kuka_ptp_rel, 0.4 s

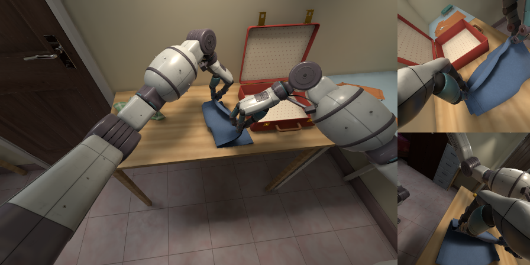R joints 52 53 -25 113 101 -77 -55, 574 -204 108, -1 22 -97, -1 97 22, 0, tips 19 49 153, 31 63 155, 4 61 154. L joints 84 2 -48 67 60 -88 -42, 790 -153 78, -1 19 -98, -1 98 19, 0, tips 21 -46 154, 30 -64 155, 5 -61 154. Torso joints 435. Base. Head -6 54. Camera 210 -8 599, 59 -6 -81, -10 -99 0

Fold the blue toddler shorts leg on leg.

R: PTP_REL {A1 -4.82, A2 0.84, A3 2.54, A4 -3.50, A5 3.39, A6 1.40, A7 -7.13}
L: PTP_REL {A1 0.57, A2 -2.14, A3 -1.94, A4 -3.15, A5 -1.98, A6 0.38, A7 0.21}
